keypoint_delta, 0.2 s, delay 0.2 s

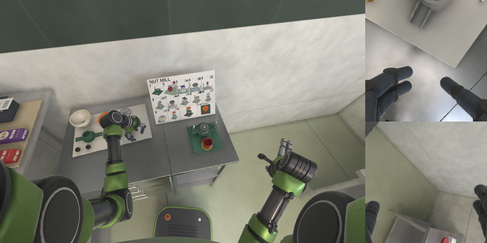R 414 671 258, 42 62 66, 33 -78 52, 126, tips 0 -75 146, 12 74 147, -12 74 147. L -259 807 435, 0 100 1, 76 0 65, 38, tips 0 28 145, 12 -27 146, -12 -27 147. Base. Camera 918, 0 84 55, 100 0 0

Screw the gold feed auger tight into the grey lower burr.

R500500500t500500500i500500500m500500500 L388512510503501501497500494t500500500i500500500m500500500 B500500500
